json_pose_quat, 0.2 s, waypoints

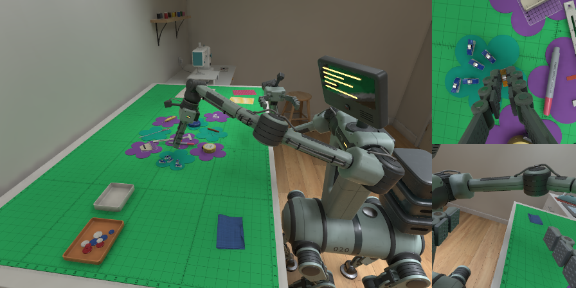R 348 -74 1053, -15 99 -7, 99 15 3, 116. L 758 26 919, 35 13 -93, 34 -94 0, 9. Camera 468 869 1406, 13 -86 -49, -99 -14 -1
{"right": {"position": [0.348, -0.074, 1.053], "rotation": [0.511, -0.467, -0.562, -0.452], "gripper": 0.116}, "left": {"position": [0.758, 0.026, 0.919], "rotation": [0.033, -0.967, -0.169, -0.188], "gripper": 0.009}}

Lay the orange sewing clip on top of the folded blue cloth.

{"right": {"position": [0.349, -0.073, 1.053], "rotation": [0.511, -0.468, -0.562, -0.452]}, "left": {"position": [0.734, 0.064, 0.943], "rotation": [0.033, -0.967, -0.170, -0.188], "gripper": 0.008}}
